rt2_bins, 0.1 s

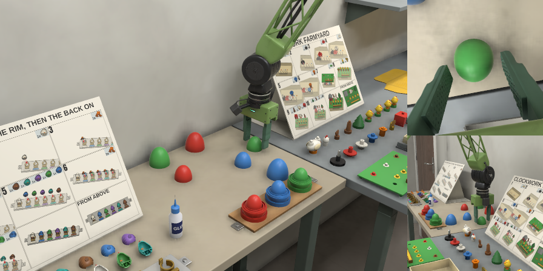R 755 -193 18, 0 0 -100, 84 -54 0, 61. Base. Camera 636 1064 699, 19 -86 -47, -97 -22 1

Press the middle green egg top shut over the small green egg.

0 128 128 126 128 128 128 106 128 128 128
